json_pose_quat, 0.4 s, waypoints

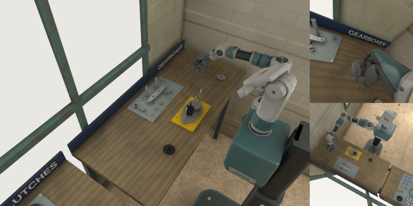R 523 -526 95, 6 19 -98, 95 -31 0, 10, tips 18 29 107, 19 64 108, 7 45 63, -10 43 56, -22 41 50. Base. Camera 64 644 1091, 39 -56 -73, -82 -57 0
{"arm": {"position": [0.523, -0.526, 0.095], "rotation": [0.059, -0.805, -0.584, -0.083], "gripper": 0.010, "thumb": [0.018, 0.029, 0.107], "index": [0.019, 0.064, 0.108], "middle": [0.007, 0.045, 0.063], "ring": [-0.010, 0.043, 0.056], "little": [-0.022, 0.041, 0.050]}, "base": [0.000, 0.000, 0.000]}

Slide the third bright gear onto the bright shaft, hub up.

{"arm": {"position": [0.462, -0.386, 0.153], "rotation": [0.080, -0.633, -0.767, -0.066], "gripper": 0.000, "thumb": [0.018, 0.038, 0.102], "index": [0.020, 0.053, 0.103]}}
